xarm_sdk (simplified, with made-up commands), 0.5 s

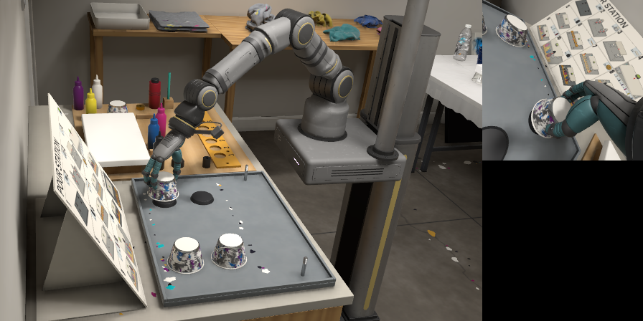R 577 285 72, 0 0 -100, 86 50 0, 50, tips 12 9 105, 18 72 106, 3 72 105. Base. Camera 775 1458 741, -27 -85 -45, -96 26 10
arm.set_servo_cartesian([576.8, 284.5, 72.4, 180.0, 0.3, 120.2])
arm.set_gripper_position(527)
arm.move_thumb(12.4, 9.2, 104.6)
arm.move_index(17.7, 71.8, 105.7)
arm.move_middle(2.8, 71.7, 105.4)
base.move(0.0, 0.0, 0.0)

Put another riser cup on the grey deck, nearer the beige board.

arm.set_servo_cartesian([572.1, 283.2, 56.1, 179.8, -0.3, 120.2])
arm.set_gripper_position(369)
arm.move_thumb(13.0, 19.1, 103.7)
arm.move_index(17.1, 65.2, 105.5)
arm.move_middle(3.1, 67.0, 104.4)
base.move(0.0, -0.3, 0.0)
